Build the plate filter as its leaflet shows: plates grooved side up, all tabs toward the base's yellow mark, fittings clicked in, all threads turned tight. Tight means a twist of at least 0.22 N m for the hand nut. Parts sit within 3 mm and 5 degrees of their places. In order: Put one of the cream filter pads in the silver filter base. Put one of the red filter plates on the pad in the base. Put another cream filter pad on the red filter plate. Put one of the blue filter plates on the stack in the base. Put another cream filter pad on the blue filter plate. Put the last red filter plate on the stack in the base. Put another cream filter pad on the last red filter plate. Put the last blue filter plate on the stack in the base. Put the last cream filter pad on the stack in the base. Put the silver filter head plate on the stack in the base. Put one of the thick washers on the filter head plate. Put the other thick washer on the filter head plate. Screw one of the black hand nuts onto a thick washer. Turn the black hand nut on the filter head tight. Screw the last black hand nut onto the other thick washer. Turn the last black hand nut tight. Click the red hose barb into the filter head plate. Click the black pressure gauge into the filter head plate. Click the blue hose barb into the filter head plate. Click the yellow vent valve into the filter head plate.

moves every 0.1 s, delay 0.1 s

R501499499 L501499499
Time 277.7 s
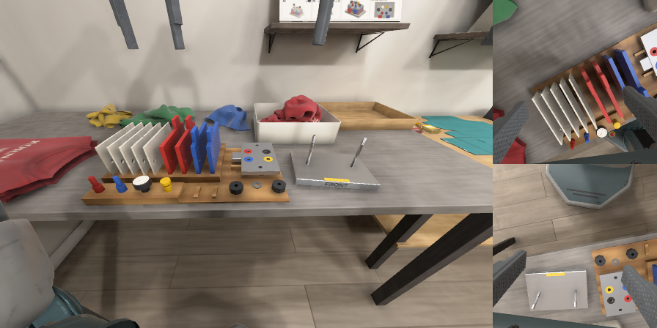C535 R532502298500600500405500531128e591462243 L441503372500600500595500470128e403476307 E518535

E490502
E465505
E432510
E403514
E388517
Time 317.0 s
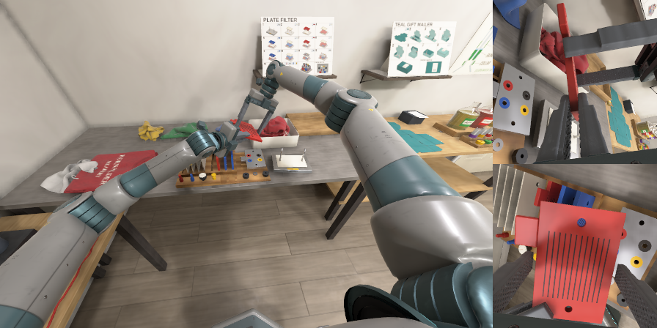C541 R497601424457589487585545528110e567549357 L497598407552535578544411511010e397594304 E482541

R500499498500500500460
R500499498500500500490
R500498498500500500490
R500498498501500500490 L499498499501499500530
hold
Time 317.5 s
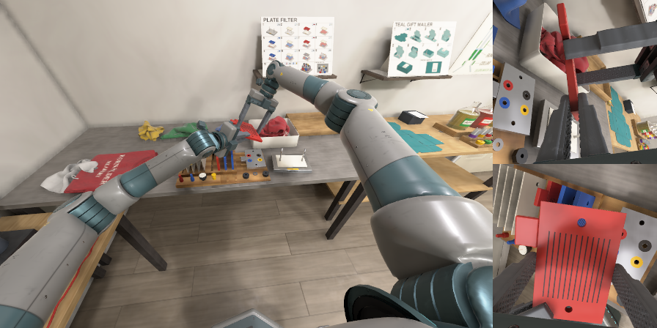C541 R497601424457589486585545528099e567549358 L497598407552535578544411511010e397594304 E482541

hold
R499498498500500500500
L499499497
L497497494
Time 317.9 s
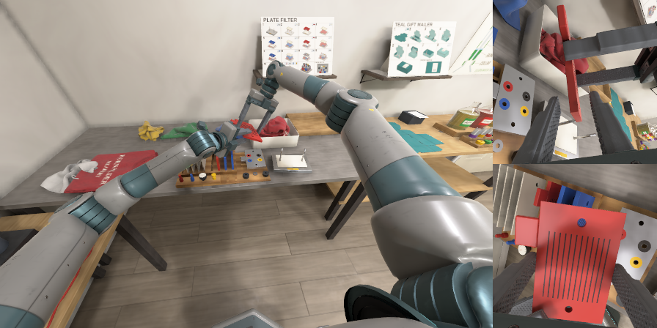C541 R497601424457589487585545528099e567549357 L497598407551535578544411511040e397594304 E482541

L493494489
L487490480
R501498498501499500500 L480487472
R508500497502495498500 L472489469499501504500
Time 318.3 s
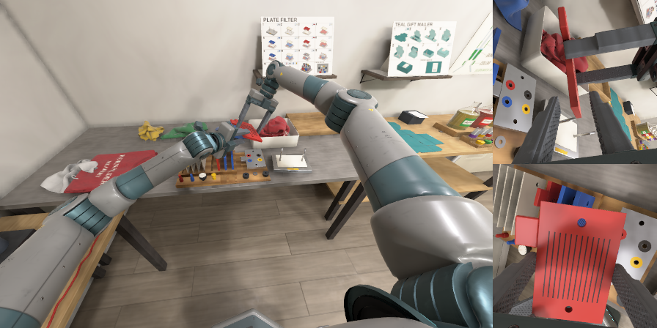C541 R497601424457589487585545528099e567549357 L494596404551535579544411511040e394595302 E482541

R519504497505489497500 L463495472498502509477
R539510497510478494500 L452507480496503517500
R557515497515468492500 L442519488494504524500
R571518498518461489500 L434527494493504530500
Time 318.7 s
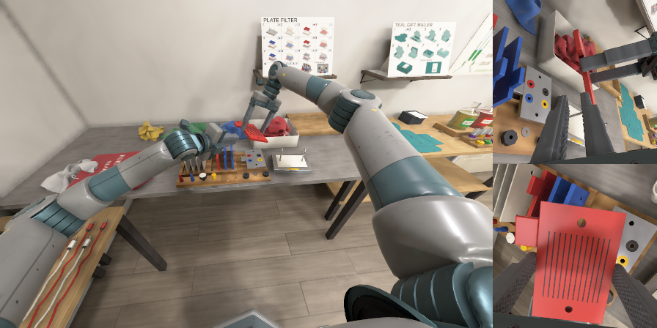C541 R505604424463592487581539544099e569549357 L482596396548542577554417512017e384590298 E482541

R578520498518457488500 L430531497492505533500
R581520497516454487500 L427532499491505534500
R581520497514453486500e534499490 L425532499491505534500
R579521497512453485500 L425531499491505534500
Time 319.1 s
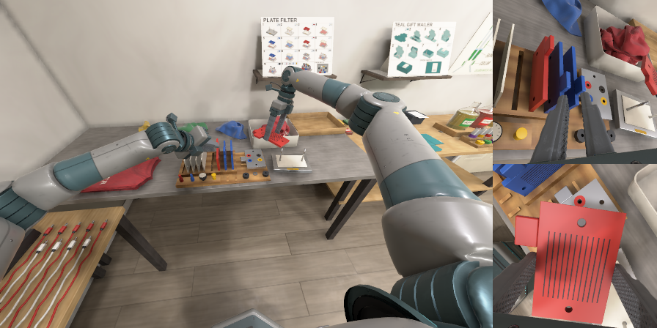C541 R530611424480598492553517583099e583549354 L460606395533563570580442515017e373575295 E482541

R574521498510456486500 L425530499491505534500
R559523498507465488500 L427529499492504534500
R543524498505475492500 L430527499492504532500
R523521498503485495500 L443521499494503526500
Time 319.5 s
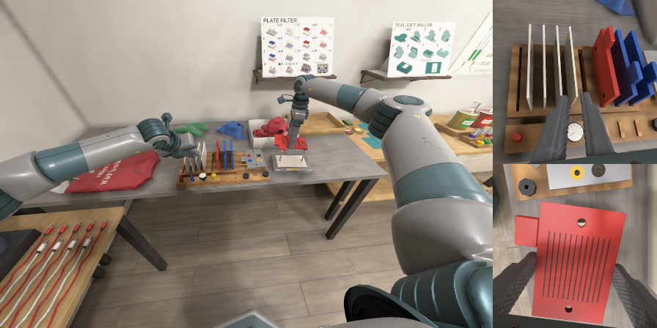C541 R552618424497600498511502599099e595550350 L436617395509578562596477514017e369565293 E482541

R510516499 L458514499495502519500
R502508499 L476508498497501511500
hold
R500500498
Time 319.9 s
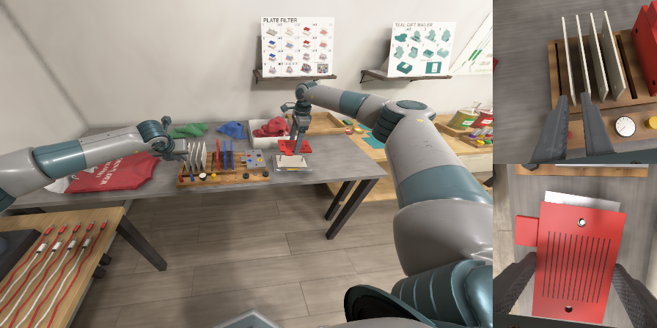C541 R557624424500600500501500600099e598552349 L423622395495582558599498512017e369561293 E482541

L499499499500500501500
hold
hold
hold
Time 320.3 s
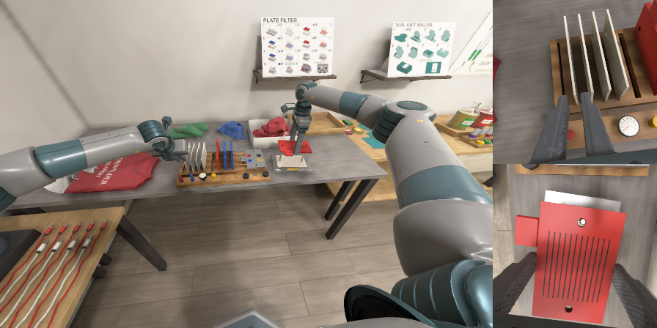C541 R557624424500600500501500600099e598553349 L422622395493582557599500511017e369560294 E482541

hold
R498497499
hold
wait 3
R500500499500501499500 L499505503
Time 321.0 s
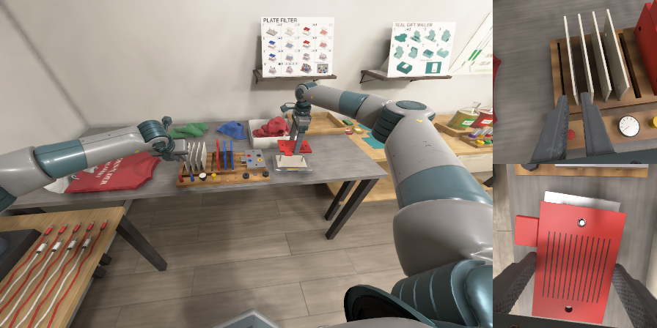C541 R556624424500600500501500600099e598553349 L422622395493582557599500512017e369560294 E482541

R501502499 L499512508
R501507499 L498520513
R501511499501500499500 L498525517
R500520499 L498525516
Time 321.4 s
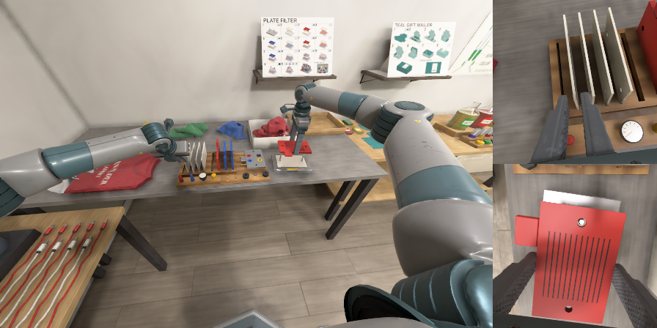C541 R557626424501600500502500600099e597553349 L422626398493582557599500512017e370562295 E482541

R500527499 L498522514
R500536498 L498515509
R500540498 L499509506500499500496
R500538498 L499504502
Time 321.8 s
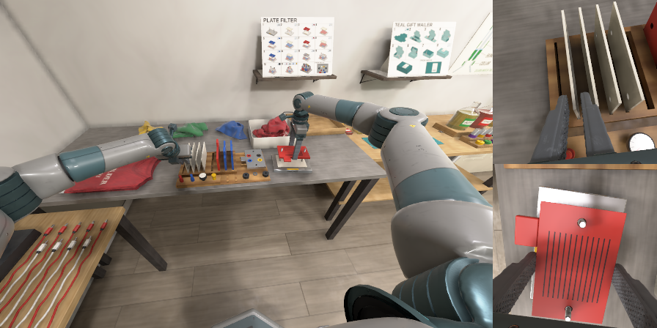C541 R557635424501600500502500600099e597557349 L422633403494582557599500512016e374567297 E482541

R500533498 L499501500500500500487
R499523498
R499514498
R499506499
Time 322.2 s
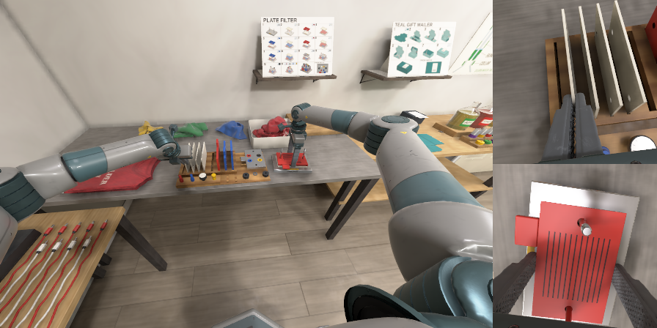C541 R557646424501600500502500600099e596563349 L421634403493582557599500512003e374567297 E482541

hold
hold
hold
R499499499500500500515 L500495499
R499497499 L500490498
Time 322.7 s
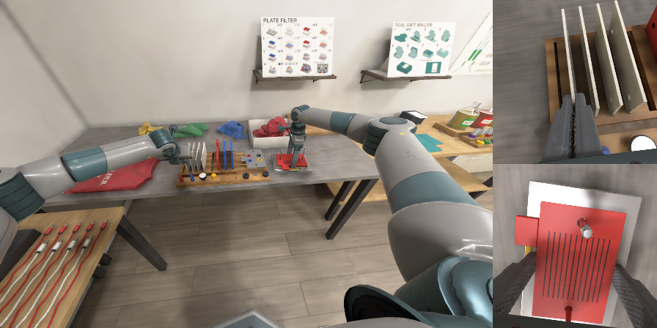C541 R557648424501600500502499600099e596564350 L421634403493582557599500512003e374567297 E482541

R499490498 L500480497
R500478498 L500470493
R500461498 L501458483
R499447498500501500500 L502449472
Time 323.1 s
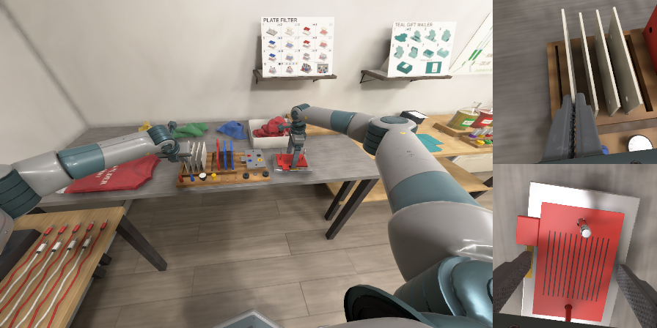C541 R557645424501600500502500600114e596563349 L422629403493582557599500512003e374565297 E482541

R493439498499504501500 L503441463
R484438498498510503506 L505440460500499499500
R466444499496521507500e477477510 L515446465501499495500
R449450499493532511500e468480513 L528456475502498490500
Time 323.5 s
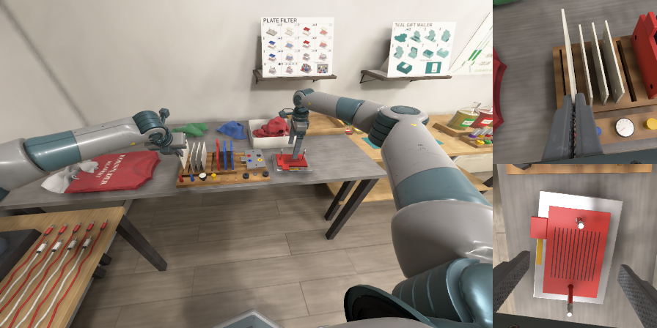C540 R555628424500600500506500600120e597555350 L423612393493581558599500512003e368555293 E482541

R435454500491540514500 L546471491504497482500
R429457500490544515500 L562484506505497475500
R426457500488545514500 L573493516507496470500
R426457500485545514500 L578496521508496467500
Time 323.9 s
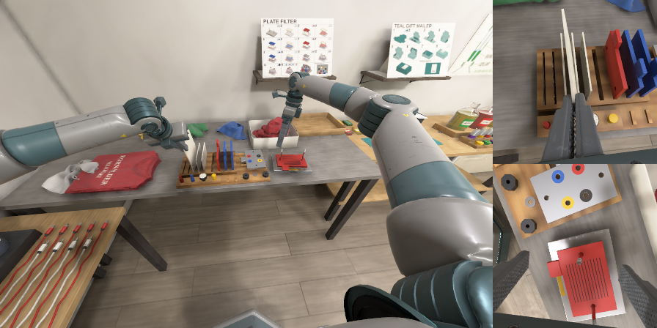C540 R537613425485599494544512589120e588550353 L435602389505580560598483515003e368553293 E482541

R425457499483545514500 L580496522509495466500
R428458499482543513500 L580496522509495465500
R439464499484536511500 L580495522509495465500
R454472499488527509500 L579495522509495466500
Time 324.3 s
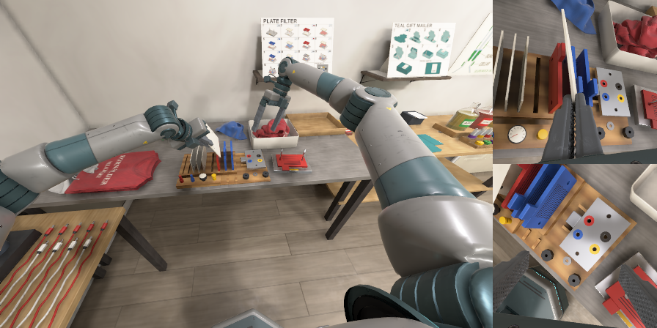C541 R513600425466593489577534553120e575546356 L461601396528568568584448517003e376565298 E482541

R473483499493516505500 L577494521509495467500
R487491499497508503500 L572494520509495468500
L558495516508496474500
L541496511506497481500
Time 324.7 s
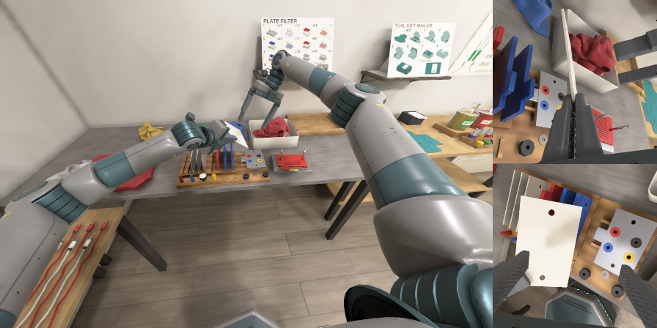C541 R502593425457589488585545529120e569545357 L486599404546548575559420515003e389584303 E482541

L523497505504499489500
R499499497
L503499499501500498500
hold
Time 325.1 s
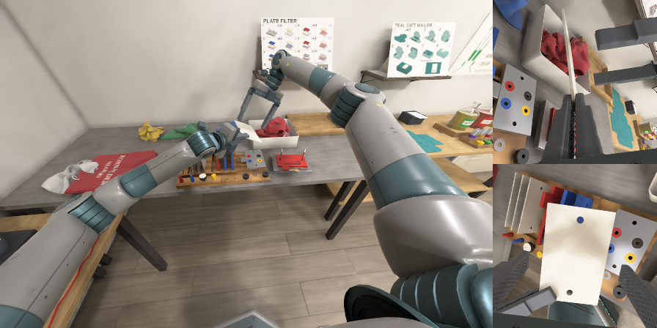C541 R501593425456589488585545528120e569545357 L497599407551536578544411512003e397594304 E482541

hold
hold
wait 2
R500499497
hold
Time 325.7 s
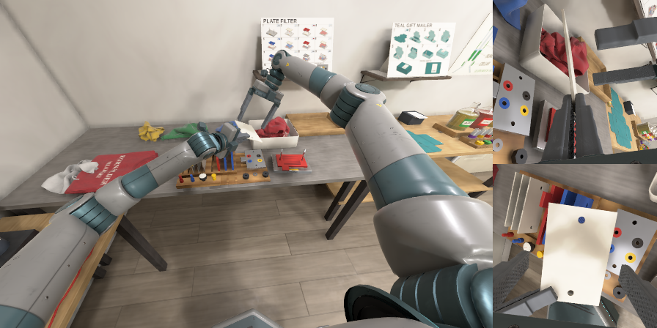C541 R501593425456589488584545529120e569545357 L497599407551535578544411512003e397595304 E482541

hold
hold
hold
R497505497
R493512496
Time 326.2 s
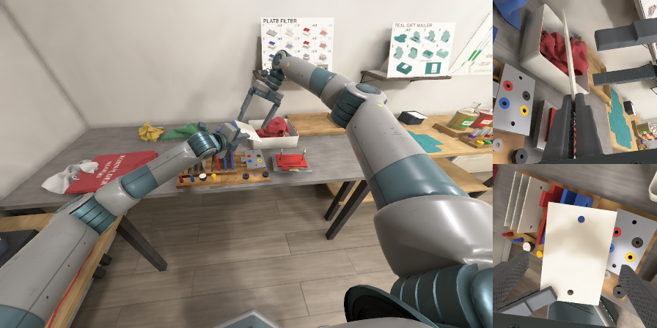C541 R501593425456589488584545529120e570545357 L497599407551535578544411512003e397595304 E482541

R490520495500499500500
R488524495 L499499499
R489521496
R492514496500500500490
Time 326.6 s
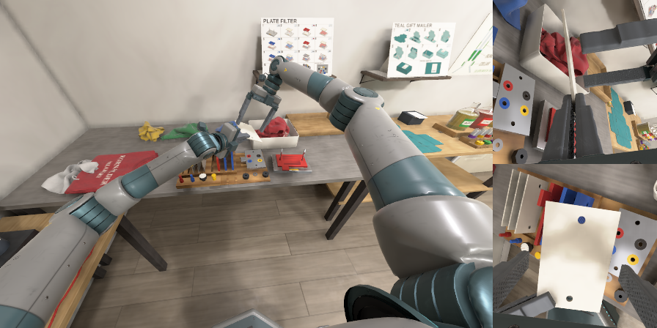C541 R499599424456589488584545529120e569548357 L497599407551535578544411512003e397595304 E482541

R496506497
hold
hold
R499499498500500500460
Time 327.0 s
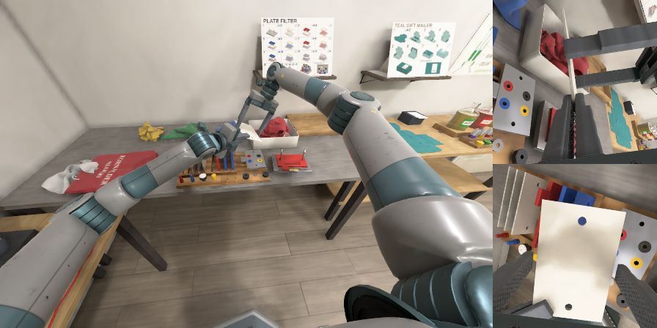C541 R497602423456589488584545529110e569550357 L497599407551535578544411512003e397595304 E482541

R499499498500500500460
R499499498500500500490
R499499498500500500490
R500498498500500500490 L500498498500500500531
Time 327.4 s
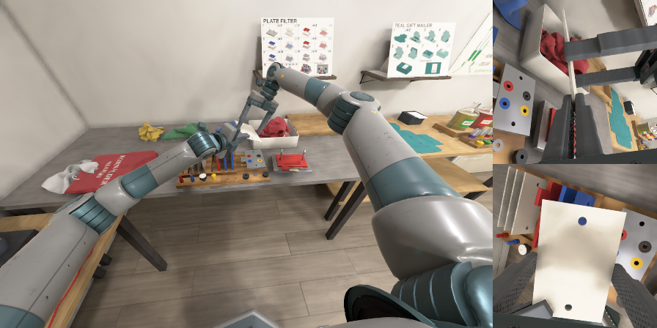C541 R497603423456589488584545529099e569550357 L497599407551535578544411512003e397595304 E482541

hold
hold
hold
L499498498
R499499498 L496497494
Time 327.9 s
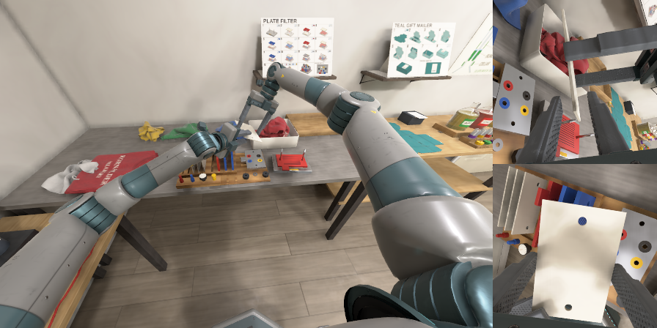C541 R497602423456589488584546529099e569550357 L497599407551536578544411512034e397595304 E482541

L492494489
L486490479
R501499498501499499500 L480487472500500501500
R508501498503495498500 L477491470499501505500
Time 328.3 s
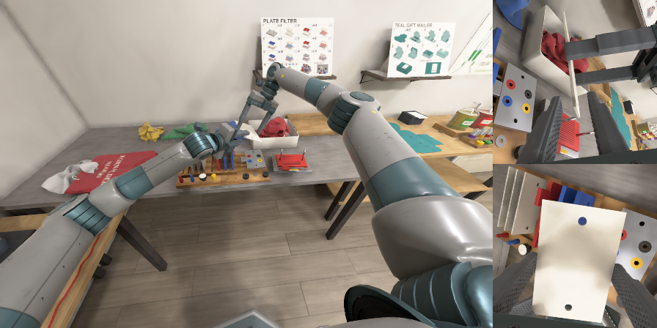C541 R497603423456589488584546529099e569550357 L494597403551536578544411512034e394595302 E482541

R519504498505489497500 L475499474498502512489
R538510498510479494500 L476513484495503522500
R556516498514469491500 L477525494493505530500
R571520498517461488500 L476534502491505536500
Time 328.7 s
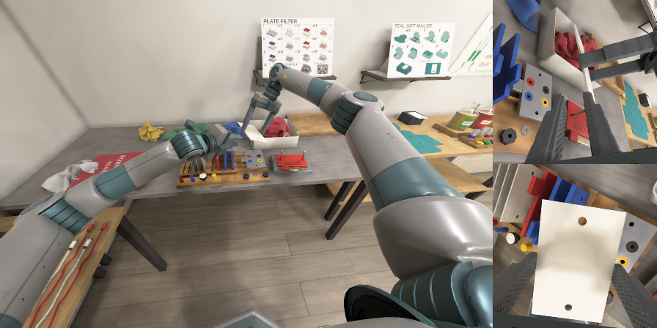C541 R505605424462592488581539544099e572550357 L487598396547545576557419513023e387589300 E482541

R579521498518456487500 L476537505490506540500
R581521498516454486500 L475538506490506541500
R581522498514453485500 L473537506490506541500
R578522498512453485500e530502490 L473535506490506540500
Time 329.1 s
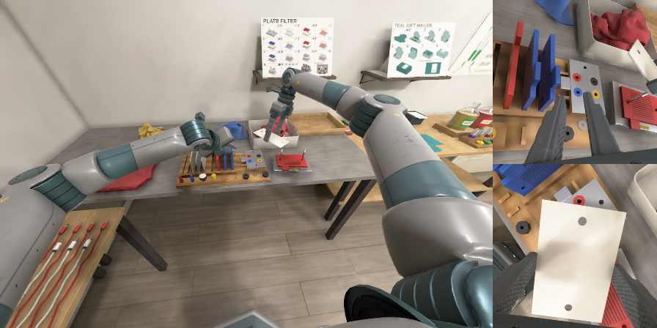C541 R530612424480598493553517583099e584551354 L479610398526569568586452515023e389573306 E482541

R574522498510456485500e530502488 L474532505490505538500
R559523499507465488500e523503490 L479525504492504531500
R543524498505475491500e517508493 L485517502494502523500
R523521499503486495500 L490508501497501513500
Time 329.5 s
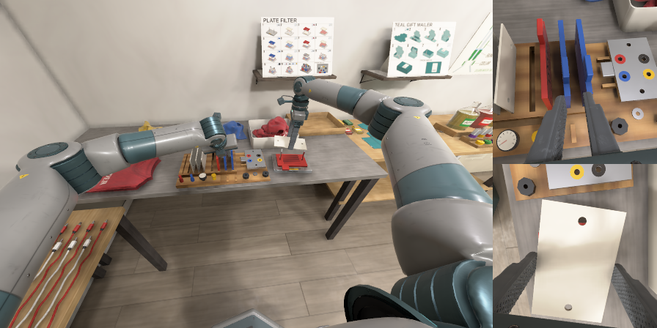C541 R552620424497600498511502599099e595551350 L471620400500581559599491512023e399562312 E482541

R510517498
hold
L499500499500500501500
hold
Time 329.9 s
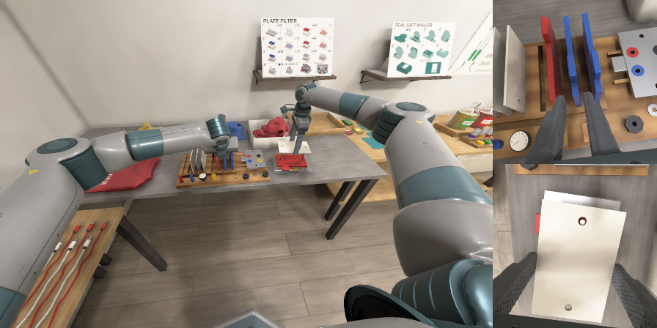C541 R557626424500600500502500600099e598554349 L470622401494582557599499512023e404560314 E482541

R499499499
hold
hold
R499500499500499500500 L499505502
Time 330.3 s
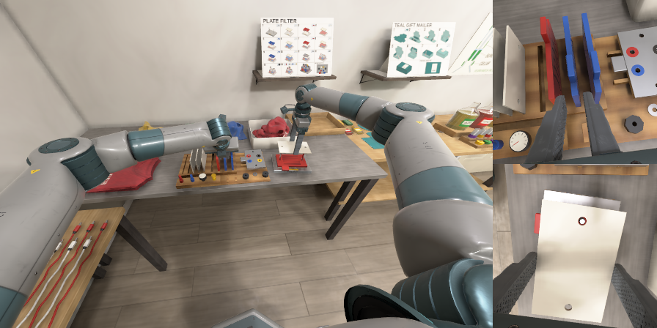C541 R556626424500600500502500600099e598554349 L470623401493582557599500512023e404560314 E482541

R500502499 L499512507
R501506499500499499500 L498521512
R501509500 L498525516
R501516499 L498524516
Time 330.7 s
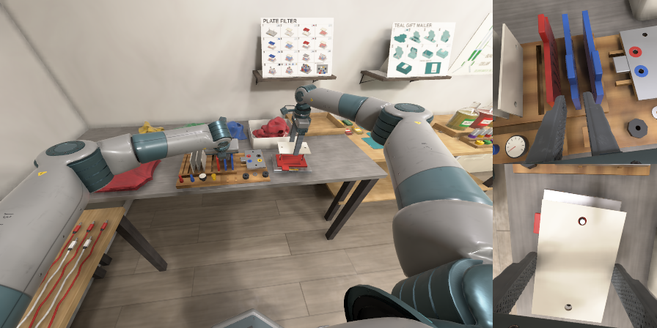C541 R557627424500600500501500600099e598554349 L469627404493582557599500512023e405562315 E482541

R500522499 L498521514
R500530498 L498514510
R499534499 L498509506500500500496
R499535498
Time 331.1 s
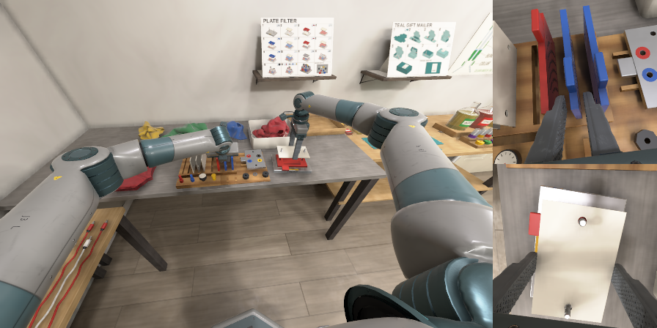C541 R557635424501600500501500600099e597557349 L469634408493582557599500512023e409567315 E482541

R499531498 L499501500500500500477
R500523498
R499513499
R499506499
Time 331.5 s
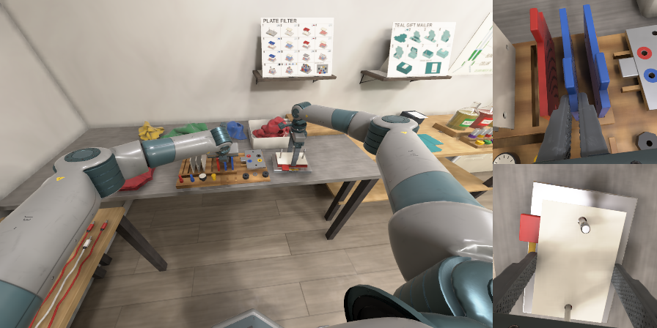C541 R557645424501600500501500600099e596563349 L469635409493582557599500512010e409567315 E482541

R499501499
hold
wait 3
R499499498500500500515 L500495498
R499498498 L500490498
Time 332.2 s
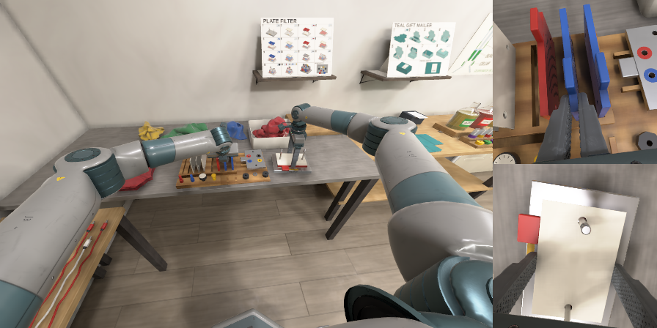C541 R557646424501600500501500600099e596564350 L469635409493582557599500512010e409568315 E482541

R499492498 L500480496
R500481499 L500469493
R500463499 L501457483
R498449498500501500500 L503448472
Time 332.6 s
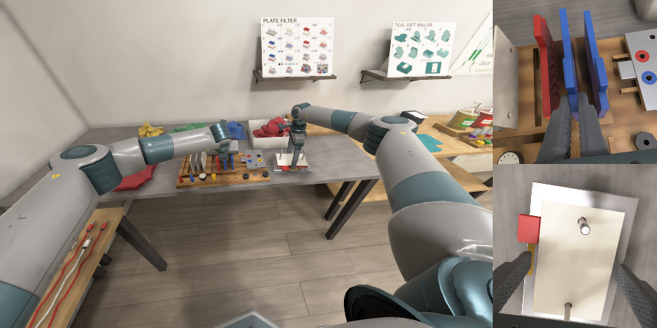C541 R557645424500600500501500600114e596563349 L469630408493582557599500512010e408565315 E482541

R491441498499505502500 L503441463
R481440498498512504506 L504440460501500499500
R463445499495523508500 L508446465502499494500
R446451499493534511500 L513455475503498487500
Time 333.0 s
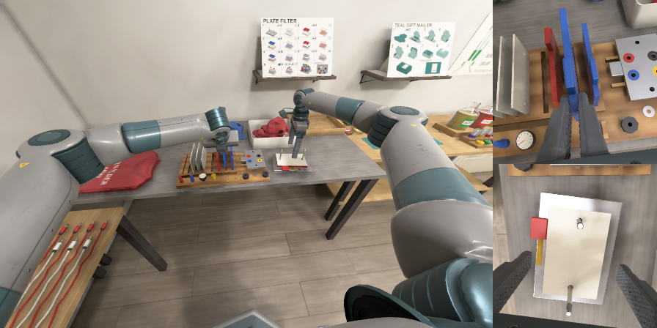C541 R555628424499600499506501600119e596556350 L470613399493582557599500512010e403554314 E482541

R433456499491541513500 L521470490505497478500
R427457500489545514500e461487513 L527482504507496469500
R426457500487545514500e458486513 L532491514509495463500e482548493
R426457500485545514500 L533494519510494460500
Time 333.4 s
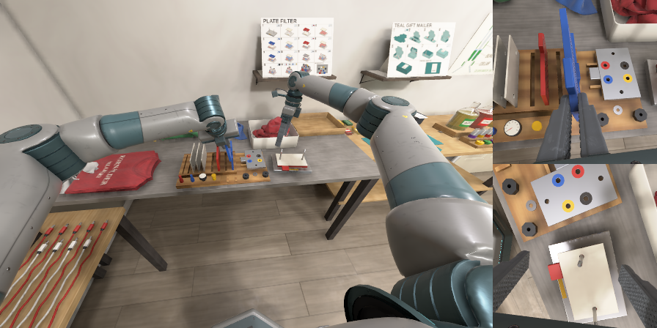C541 R536613425484598494545513589120e587551353 L476602394508579561597480514010e397553311 E482541

R427457499483544513500 L533495520510494459500
R430459499482542512500 L532494521511494459500
R442466499485534510500 L532494520510494460500
R457474499489525508500 L529494519510494462500
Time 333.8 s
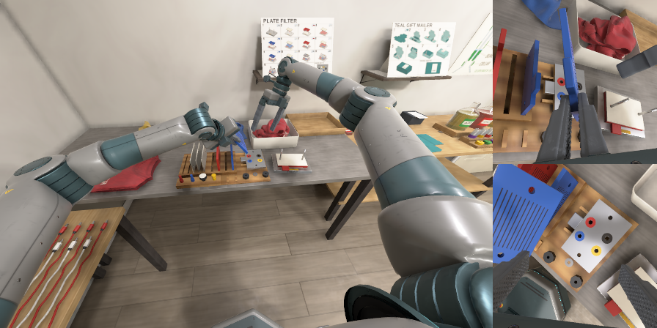C541 R512599425465593489577535552120e574546356 L487600401535562570577438516010e393571308 E482541

R475484499494515505500 L523494515508495469500
L516495510507497477500
L509496505505498486500
hold
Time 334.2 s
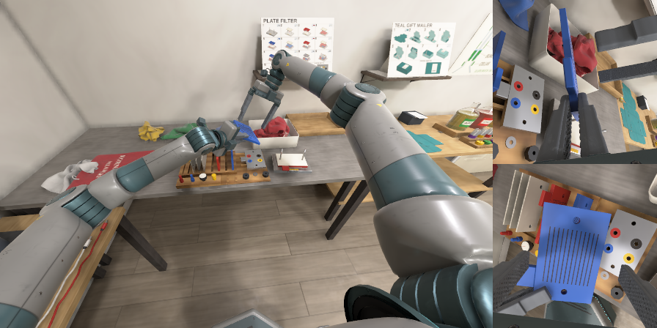C541 R501593425456589488584545530120e569545357 L496599407550540577549414513010e396591305 E482541

R499499498500500500500
hold
hold
hold
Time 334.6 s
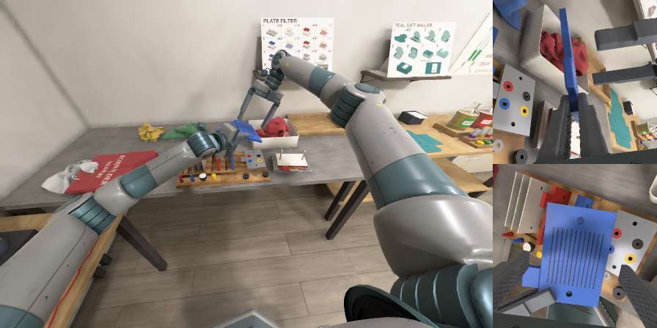C541 R501593425456589488584545529120e569545357 L497599407551535578544411511010e397595304 E482541

R497504496
R494511495
R490518494501500499500
R488522495
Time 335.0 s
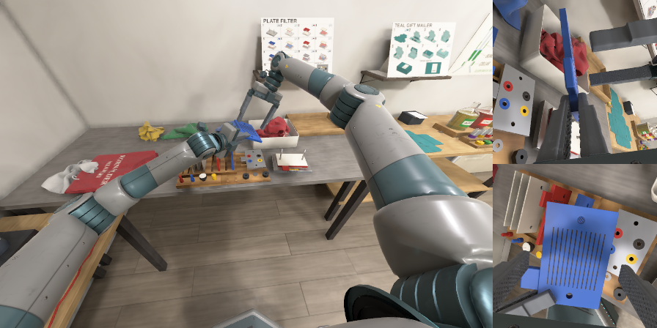C541 R500595425456589488584545529120e569545357 L497599407551535578544411511010e397595304 E482541

R489519495
R492513496500500500490
hold
R498501497
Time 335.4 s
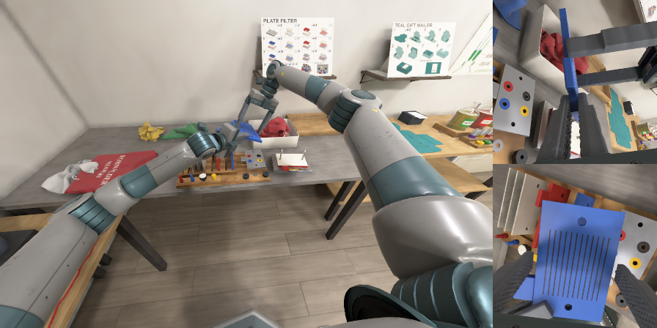C541 R497601424457590489585544530110e569549357 L497599407551535578544411511010e397595303 E482541

hold
R499499498500500500460
R499499498501500499460
R499499498501500499490
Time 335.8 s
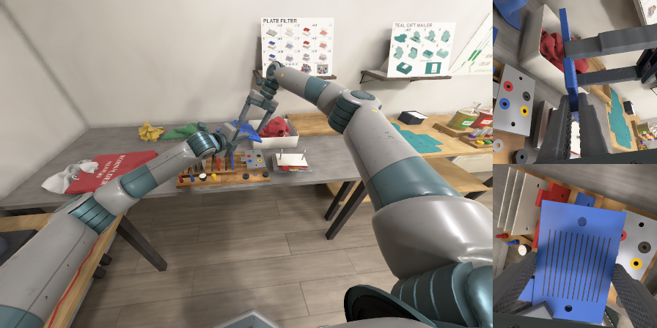C541 R497602424457589489584545530099e569549357 L497599407551535578544411511010e397595304 E482541

R499499498500500500490
R500499498500501500490 L500499498500500500530
hold
R500498498
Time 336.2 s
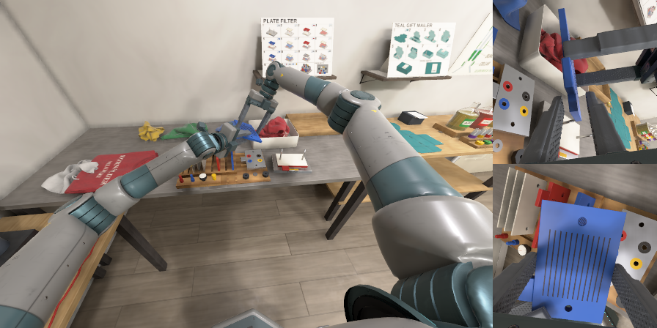C541 R497602423457590489585544529099e569549357 L497599407551535578543411511040e397595304 E482541

hold
L499498498
L496496494
L493494489
